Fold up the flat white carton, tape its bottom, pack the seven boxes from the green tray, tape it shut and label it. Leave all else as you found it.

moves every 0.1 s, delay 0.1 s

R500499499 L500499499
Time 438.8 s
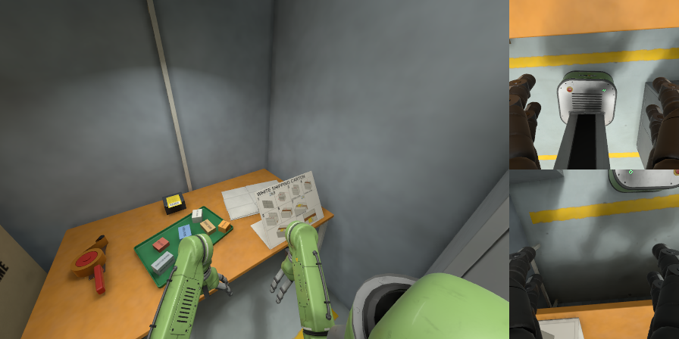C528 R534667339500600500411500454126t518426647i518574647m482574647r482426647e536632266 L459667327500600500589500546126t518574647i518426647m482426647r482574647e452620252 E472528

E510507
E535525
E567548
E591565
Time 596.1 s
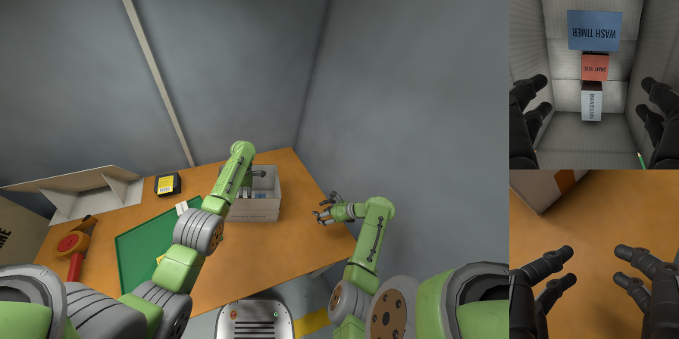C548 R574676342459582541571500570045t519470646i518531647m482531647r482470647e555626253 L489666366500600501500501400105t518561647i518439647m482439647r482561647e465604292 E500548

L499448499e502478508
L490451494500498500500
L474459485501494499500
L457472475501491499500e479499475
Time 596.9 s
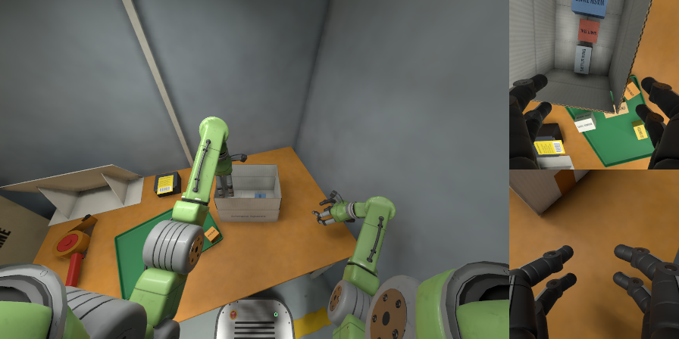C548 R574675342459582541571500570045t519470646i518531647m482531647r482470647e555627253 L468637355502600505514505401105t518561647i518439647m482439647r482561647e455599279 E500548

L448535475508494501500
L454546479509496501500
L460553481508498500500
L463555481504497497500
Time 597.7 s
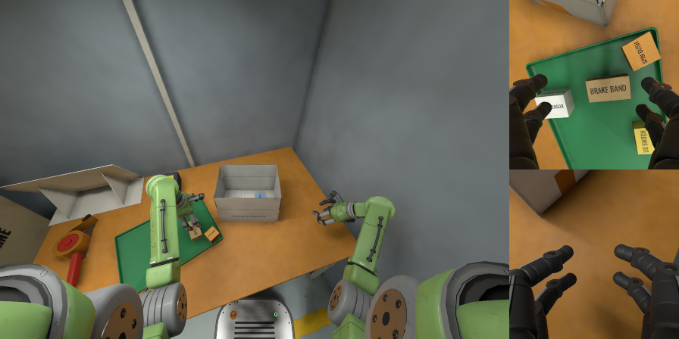C548 R574676343459582541571500570045t519470646i518531647m482531647r482470647e556627254 L431672337510598516532512406105t518561647i518439647m482439647r482561647e445626255 E500548

L490512491
L498502497499497499500
hold
L501499499
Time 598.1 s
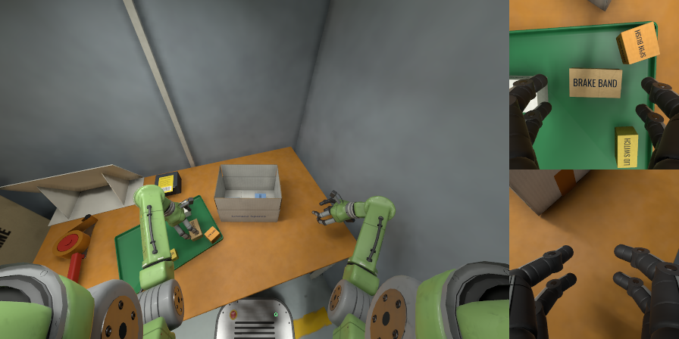C548 R574676343459582541571500570045t519470646i518531647m482531647r482470647e556627253 L427680333520597510548500412105t518561647i518439647m482439647r482561647e444626255 E500548

L500508499
L500523500
L500534500
L500538500
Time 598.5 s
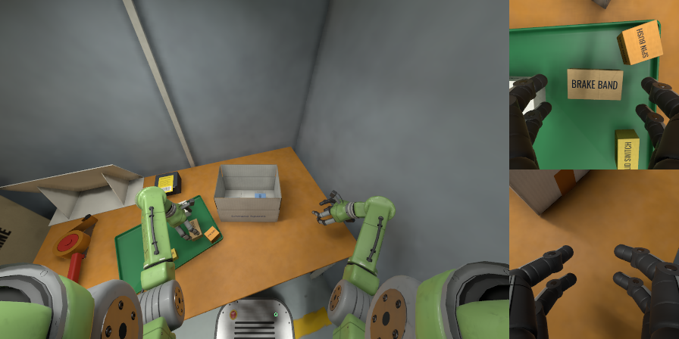C548 R574676343459582541571500570045t519470646i518531647m482531647r482470647e555627254 L427684333520597510548500412105t518561647i518439647m482439647r482561647e443627255 E500548

L500534499
L500526499
L500515499
L500507498
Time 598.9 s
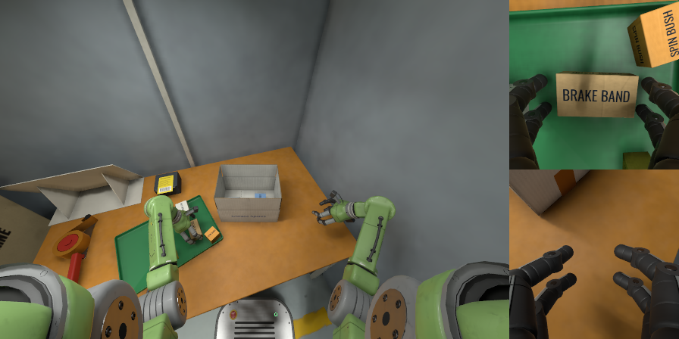C548 R574676343459582541571500570045t519470646i518531647m482531647r482470647e556627254 L427698333520597510548500412105t518561647i518439647m482439647r482561647e444632255 E500548

hold
hold
hold
Lt500493500i500504500m500504500r500496500
hold
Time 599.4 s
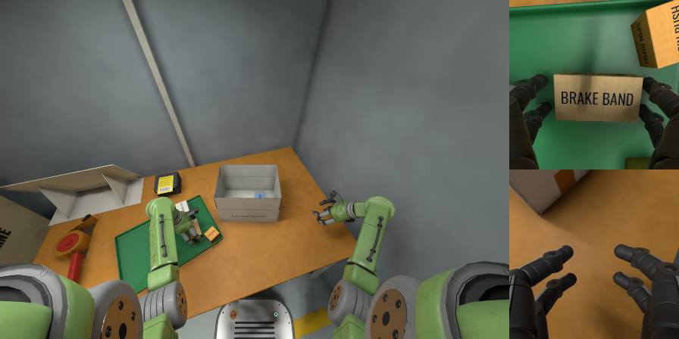C548 R574676343459582541571500570045t519470646i518531647m482531647r482470647e555627254 L426699333519598511548500412105t518561647i518439647m482439647r482561647e443632256 E500548

Lr500495500
Lt500499500i500504500m500505500r500494500
Li500504500m500505500
Lt500499500i500504500m500505500r500494501
Li500504500m500506501r500493501
